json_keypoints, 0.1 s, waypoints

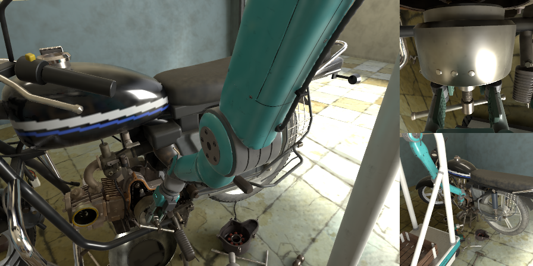R 820 -46 378, 32 38 -87, -21 -87 -46, 29. Camera 257 211 1039, 65 -57 -49, -68 -73 -5
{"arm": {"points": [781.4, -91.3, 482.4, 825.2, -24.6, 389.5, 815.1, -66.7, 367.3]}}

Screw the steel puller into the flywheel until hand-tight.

{"arm": {"points": [778.0, -103.8, 474.4, 822.3, -36.8, 384.7, 818.2, -53.3, 372.7]}}
